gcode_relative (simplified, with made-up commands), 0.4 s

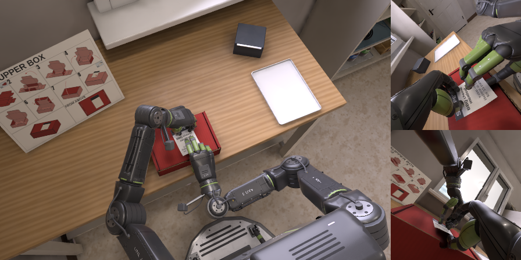R 464 26 886, 82 -11 -55, 55 -7 83, 42, tips 15 18 123, 24 75 126, 7 75 125, -10 41 65, -22 39 59. L 538 19 867, 1 0 -100, -3 100 0, 21, tips 15 -28 124, 21 -65 125, 5 -64 125, -12 -65 121, -28 -68 109. Base. Camera 148 166 1885, 34 -17 -92, -42 -91 1

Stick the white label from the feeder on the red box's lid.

T1 G91 G1 X-15.9 Y1.0 Z3.4 A0.0 B0.0 C0.0 S57.2
T1 M100 (thumb) 1.1 -0.4 0.1
T2 G91 G1 X0.0 Y0.0 Z0.0 A0.0 B0.0 C0.0 S26.6
T2 M100 (thumb) -1.1 -0.1 -0.2
T2 M100 (middle) -0.1 -0.8 -1.1
